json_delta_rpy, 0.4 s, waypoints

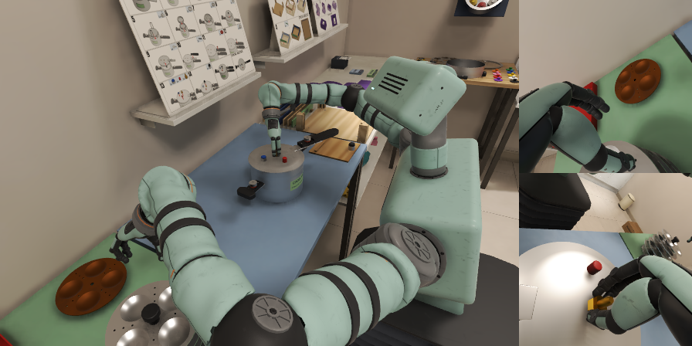R 536 -195 157, -1 -1 -100, -45 90 0, 15, tips 12 25 104, 20 51 105, 5 53 105. L 542 385 217, 0 0 -100, -91 -41 0, 59, tips 12 -4 104, 18 -75 105, 3 -76 105. Base. Camera 113 610 685, 44 -70 -56, -87 -49 -5

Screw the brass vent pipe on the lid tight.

{"right": {"position": {"x": -1.1, "y": -1.0, "z": 1.0}, "rotation": {"roll": 1.0, "pitch": 0.0, "yaw": -15.1}, "grip": 0.00, "thumb": {"thumb_x": 2.6, "thumb_y": 11.9, "thumb_z": -3.2}, "index": {"index_x": -1.2, "index_y": -5.7, "index_z": -1.8}, "middle": {"middle_x": -0.3, "middle_y": -6.9, "middle_z": -2.7}}, "left": {"position": {"x": 0.0, "y": -0.6, "z": 0.3}, "rotation": {"roll": 0.1, "pitch": 0.0, "yaw": 0.0}, "grip": 0.74, "thumb": {"thumb_x": -0.1, "thumb_y": 0.3, "thumb_z": 0.0}, "index": {"index_x": 0.0, "index_y": -0.2, "index_z": 0.0}, "middle": {"middle_x": 0.0, "middle_y": -0.2, "middle_z": 0.0}}, "base": {"forward": -0.1, "left": 0.0, "turn_left": 0.0}}
